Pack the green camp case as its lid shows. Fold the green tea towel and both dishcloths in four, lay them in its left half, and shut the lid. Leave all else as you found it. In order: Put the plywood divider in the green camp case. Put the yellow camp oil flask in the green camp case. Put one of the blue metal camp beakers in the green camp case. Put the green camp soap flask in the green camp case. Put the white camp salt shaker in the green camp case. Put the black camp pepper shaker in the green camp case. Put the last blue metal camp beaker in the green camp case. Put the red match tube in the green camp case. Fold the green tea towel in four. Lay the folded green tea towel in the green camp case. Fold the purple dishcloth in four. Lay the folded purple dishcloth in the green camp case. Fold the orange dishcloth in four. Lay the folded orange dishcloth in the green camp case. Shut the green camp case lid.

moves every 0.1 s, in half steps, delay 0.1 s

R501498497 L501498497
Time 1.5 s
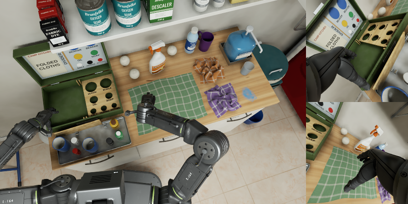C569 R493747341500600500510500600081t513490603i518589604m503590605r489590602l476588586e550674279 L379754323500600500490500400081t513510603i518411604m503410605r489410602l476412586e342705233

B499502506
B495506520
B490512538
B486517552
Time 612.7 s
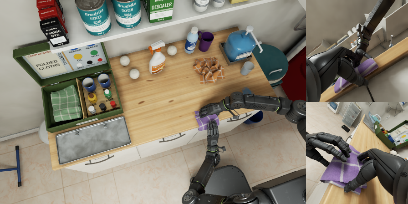C569 R585793345497600500401497488081t513489603i517589604m504590605r489590602l476588586e681744333 L589797331488504599501600496070t513502604i518420606m504420605r489419602l477420590e555792229

R497504518
R497504518
R497504516m498498500
R496504514501500497500
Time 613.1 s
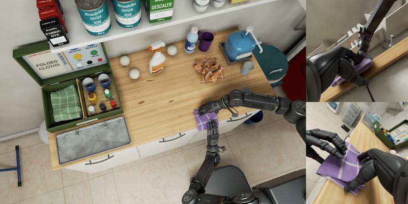C569 R584793348497600499401497488081t513489603i517589604m504591605r489590602l476588586e679744333 L589797332488504599501600496070t513502604i518420606m504420605r489419602l477420590e555792229

R499504509m498497500
R500504506
hold
hold
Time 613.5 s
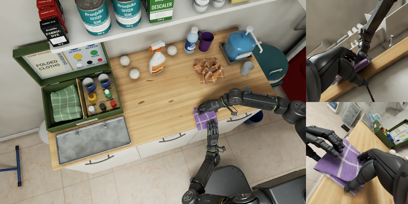C569 R583793349498600500401498487081t513489603i517589604m503590605r489590602l476588586e678744332 L589797332488504599501600496070t513502604i518420606m504420605r489419602l477420590e555792229

Rm499498501
hold
L500498500t500495500i500504500m500505500r500506500l500505502
L499494498t500489500i500510500m500511500r500511500l500511502
L497490497t500488500i500511500m500512500r500512500l500511501
Rm500497501 L494488496t500489500i500511500m500510500r500505500l500504500
L492486496503500501500t500495500i500502500m500501500r500505500l500501500
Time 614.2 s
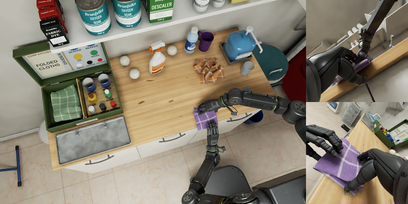C569 R583793350498600500401498487081t513489603i517589604m503590605r489590602l476588586e678744332 L589796331488504599501600496052t513493605i518428606m504429605r489429602l477431592e554792229

L492486496t500501500i500501500m500501500r500502500l500501500
L492484496t500501500i500501500r500503500
L494484496t500491499i500507499m500504500
L494484496t500499500i500501500m500502500
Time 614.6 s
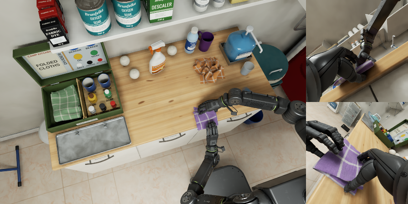C569 R583793350498600500401498487081t513489603i517589604m503590605r489590602l476588586e678744332 L587794331488503599500600497045t513490605i518432606m504432605r489433602l477432592e552791228

Rm499497502 L494488496t500495500i500503500m500502500r500504500l500503500
L495488497t500502500i500498500r500501500l500499500
L495490497l500499500
Li500499500
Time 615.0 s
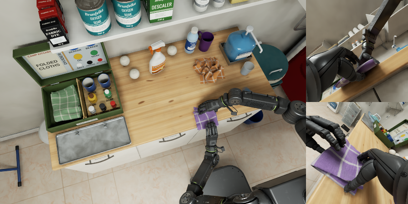C569 R583792350497600500401497487081t513489603i517589604m503590606r489590602l476588586e678744332 L586792330488503599500600497037t513485605i518436605m504435605r490436602l477434592e551790227

Lm500499500r500499500
Rm500498500
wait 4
L502498499
hold
hold
hold
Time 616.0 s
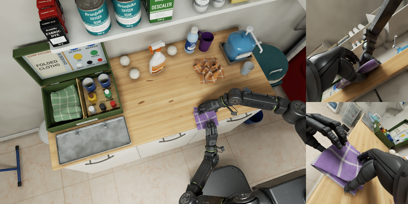C569 R583793350497600500401497487081t513489603i517589604m504590605r489590602l476588586e678744332 L586791330488503599500600497040t513487604i518435605m504434605r489434602l477432592e550790227

R505504496
R506504494 L502500499
R508506491
R511506490
R513504487
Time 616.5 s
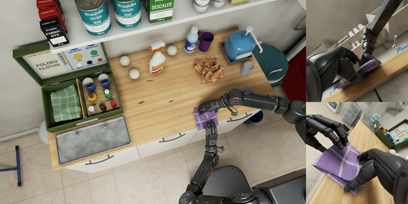C569 R584793349497600500401497488081t513489603i517589604m502591605r489590602l476588586e678744333 L586791330488503599500600497040t513487604i518435605m504434605r489434602l477432592e551790227

R513504487m501495501
R512504486
R511504488 L502498499
R510504491m502494501
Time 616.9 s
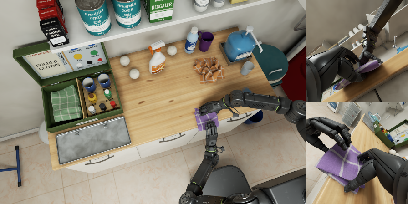C569 R586793347497600500401498488081t513489603i517589604m502591605r489590602l476588586e681744333 L586791330488503599500600497040t513487604i518435605m504434605r489434602l477432592e551790227

R506506494
hold
hold
Rm502494502 L502500499t500498500i500502500m500502500r500502500l500502500
L502502499t500495500i500505500m500505500r500505500l500505500
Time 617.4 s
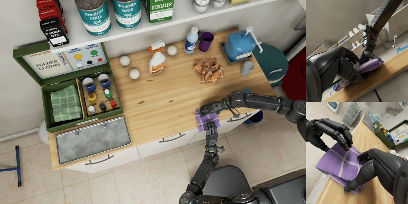C569 R586793347497600500401497488081t513489603i518589604m503590605r489590602l476588586e682744333 L586791330488503599500600497040t513487604i518435605m504434605r489434602l477432592e551790227

Li500505500
L501502497t500496500i500505500m500505500r500505500l500505500
L501502497t500496500i500505500m500505500r500505500l500505500
Lt500496500i500505500m500505500r500505500l500505500
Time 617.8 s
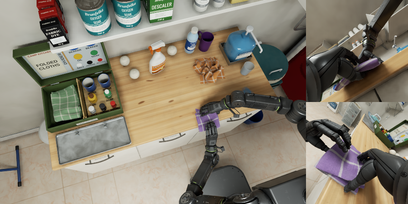C569 R586793347497600500401497488081t513489603i518589604m503590605r489590602l476588586e682744333 L586791330488503599500600497029t513482604i518441605m504440605r489440602l477438592e551790227

L502502499t500496500i500505500m500505500r500505500l500505500
Rm502494501 L502502499t500496500i500505500m500505500r500505500l500505500
L500504500t500496500i500505500m500505500r500505500l500505500
Lt500496500i500506500m500505500r500505500l500505500
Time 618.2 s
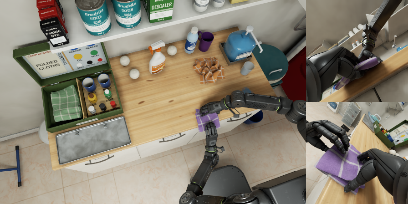C569 R586793347497600500401497488081t513489603i518589604m503590605r489590602l476588586e682744333 L586792330488503599500600497018t513477604i518447605m504446605r489446602l477445592e551790227

Rm502494502 L502502499t500496500i500506500m500505500r500505500l500505500
L502502499t500495500i500506500m500505500r500505500l500505500
Lt500495500i500506500m500505500r500505500l500506500
Lt500495500i500506499m500505500r500505500l500506500
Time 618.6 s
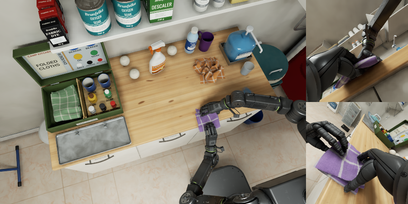C569 R586793347497600500401497488081t513489603i518589604m504590605r489590602l476588586e682744333 L586793330488503599500600497007t513472605i518454606m504452605r489453602l476451592e551790228

R503506497 Lt500495500i500507498m500505500r500505500l501506500
Lt500495500m500505500r500505500l501506500
Lt500493499m500506499r500506500
Lt500492498i499503499m500503498
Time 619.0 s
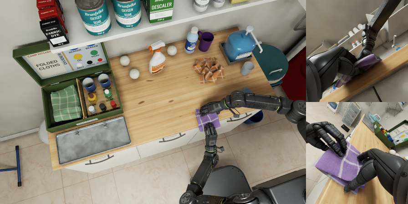C569 R586793347497600500401497488081t513489603i518589604m504589605r489590602l476588586e682744333 L586793330488503599500600497001t513471606i519457606m504457607r489459602l477458592e551790228

Lt501482494i498509497m500506497
Lt502474489i498514494m501508496
Rm501495501 Lt503472487i498516493m501509495
hold
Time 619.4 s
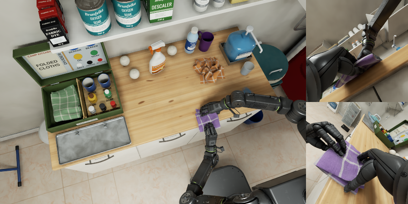C569 R586793347497600500401497488081t513489603i518589604m504589605r489590602l476588586e682744333 L586793330488503599500600497000t512469605i515457606m504457606r489461603l477460592e551790228

hold
hold
Le491494511
Rm501495501 Le478484524
Le469476535
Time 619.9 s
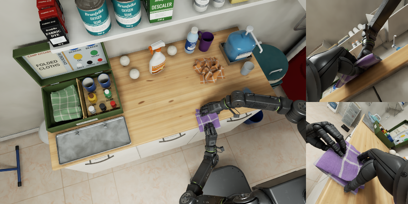C569 R586793346497600500401497488081t513489603i518589604m504589605r489590602l476588586e682744333 L586793330488503599500600497000t513469605i518457606m504457606r489461603l477460592e551790228

R503504497 Le469474540
R504494499
R506480500499500496500 L502496499
R511464503499502496500 L501492497
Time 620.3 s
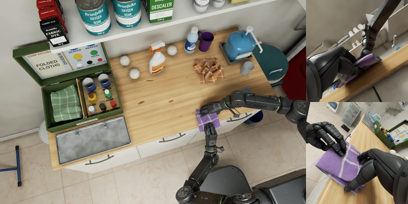C569 R586792346497600500401497488081t513489603i518589604m504589605r489590602l476588586e682744333 L586793330488503599500600497000t513469605i518457606m504457606r489461603l477460592e546786234

R518450505m500499500 L500486500497500499500
R530448509500510500500m499504499 L500484500493500498500
R541452510501516502500 L501484502488500496500
R551458513499520504500 L501482502484500495500
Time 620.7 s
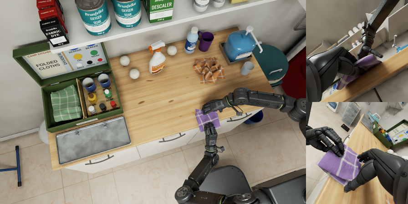C569 R589785347499600500401499490081t513489603i518589604m504586606r489590602l476588586e684741334 L585791331488505599501600495000t513469605i518457606m504457606r489462603l477460592e545785233

R552462512499520504500 L501482502484500495500
R554466512499520504500m500501500e560480503 L501480502484500495500
R555466514501520504500e559478502 L501480502485500494500
R554466512499518504500e563478498 L501480504485500494500
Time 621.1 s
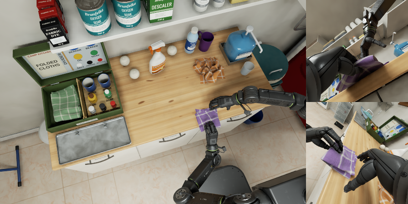C569 R597778350496600500400496502081t513489603i518589604m504589605r489590602l477588586e695737336 L585788331488515598504599486000t513469605i518457606m504457606r489462603l477460592e542783232

R555466514500518506500 L499478504486500496500
R556468511500518506500 L497476505484500497500
R556470511499520504500 L497474505484500495500
R558470508501520504500 L498472507481500494500e485484505
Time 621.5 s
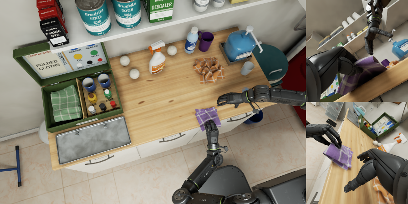C569 R607773353493600501401493514081t513489603i518589604m504589605r489590602l476588586e706734335 L585785332488524596507597477000t513469605i518457606m504457606r489462603l477460592e541781231

R559470506502520506500 L496470508479498494500e484482509
R559472502502518508500 L497466509477498493500
R561476499502518508500 L495464510475498494500
R563478498502518508500 L495462510473498494500
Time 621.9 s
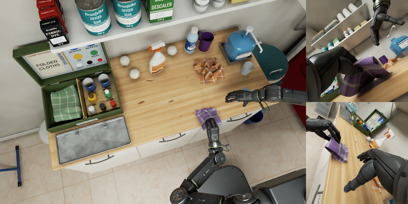C569 R617768354489599503404489526081t513489603i518589604m504589605r489590602l476588586e717732333 L584781334489536592511593465000t513469605i518457606m504457606r489462603l477460592e538778232

R563478498503518510500 L494460513473498494500
R562478496503518510500 L494460513472498492500
R561478495503518510500 L494460513472500492500
R561480495502520508500 L492460513470500493500
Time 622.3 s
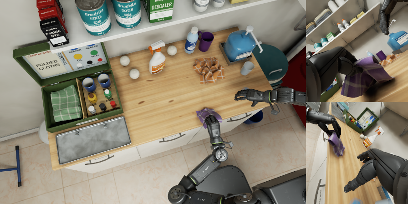C569 R628764354484598506408483536081t513489603i518589604m504589605r489590602l476588586e729731328 L583774336490552585515585450000t513469605i518457606m504457606r489462603l477460592e535775235

R561480495502520508500 L492460513470498493500
R559480495504518507500 L492460513470496491500
R559478493505518509500 L492458513468496492500
R556478492505518509500 L490454516466494492500e491458564
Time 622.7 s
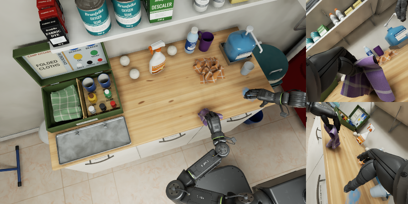C569 R638760354480597511414477546081t513489603i518589604m504589605r489590602l476588586e740731322 L581768338492566574520574436000t513469605i518457606m504457606r489462603l477460592e533770242

R553478489505516509500 L493450517464494493500e493448574
R542482488504512507500 L512452517468500494500e476396580
R530486490504508505500 L506464511473498496500e457332567
R523490493504508505500 L485474505478492497500e456326540
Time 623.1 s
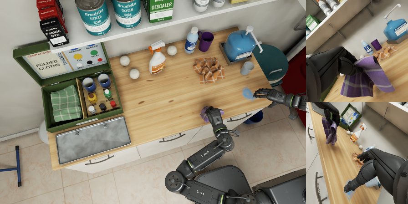C569 R647757353476596516421471553081t513489603i518589604m504589605r489590602l477588586e749730314 L581761341494581559525558423000t513469605i518457606m504457606r489462603l477460592e530760254

R520490491503506503500 L473480501480488496500e475376519
R522488491504508505500 L478476503480490496500e490420514
R528486489504508505500 L489470506477494495500e500426519
R530488490504508505500 L492468509475494495500e504420524
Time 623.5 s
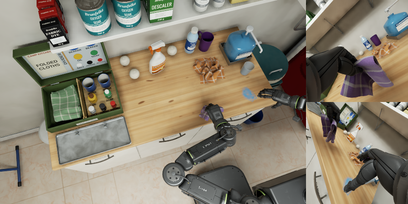C569 R651755352474595519424468556081t513489603i518589604m504589605r489590602l477588586e753729310 L578757342493587548530548417000t513469605i518457606m504457606r489462603l477460592e525736259

R527488491504508505500 L494470508478494497500e509432520
R519492494 L496478506484496497500e506456513
R509494495 Le504476505
Re503496497 L497494499496500499500
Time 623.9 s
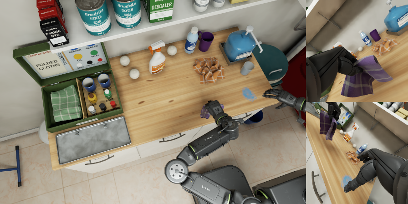C569 R656753351472593523428464559081t513489603i518589604m504589605r489590602l477588586e757728305 L577752343494593536534536413000t513469605i518457606m504457606r489462603l477460592e526725262

hold
hold
L501500497
hold
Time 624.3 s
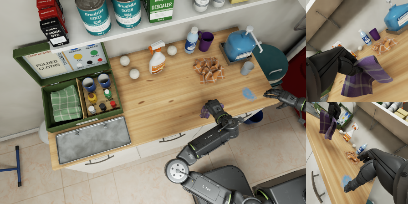C569 R656753351472593523428464559081t513489603i518589604m504589605r489590602l477588586e757728304 L577752344494594534534534412000t513469605i518457606m504457606r489462603l477460592e526722263

hold
hold
hold
hold
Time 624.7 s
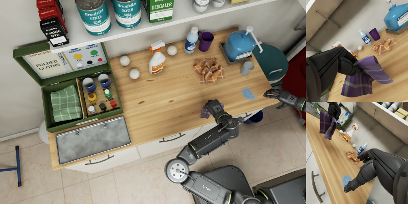C569 R656753351472593523428464559081t513489603i518589604m504589605r489590602l477588586e757728304 L577752344494594534534534412000t513469605i518457606m504457606r489462603l477460592e526722263

hold
hold
hold
hold
